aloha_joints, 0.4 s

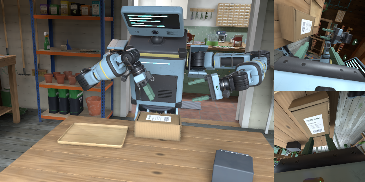R joints 101 18 -56 101 84 -90 -16, 492 22 176, 2 51 -86, -100 -1 -3, 40. L joints 141 68 -120 105 -8 54 -2, 479 208 210, 1 -95 -30, 1 -30 95, 70. Torso joints 380. Camera 1634 141 513, -95 -16 -26, -17 98 3
[2.458, 1.191, -2.103, 1.836, -0.135, 0.937, -0.028, 0.63, 1.768, 0.322, -0.977, 1.755, 1.463, -1.573, -0.273, 0.36, 0.380]

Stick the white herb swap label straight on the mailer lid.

[2.458, 1.191, -2.103, 1.835, -0.136, 0.938, -0.028, 0.63, 1.788, 0.452, -0.916, 1.859, 1.572, -1.623, -0.266, 0.36, 0.380]
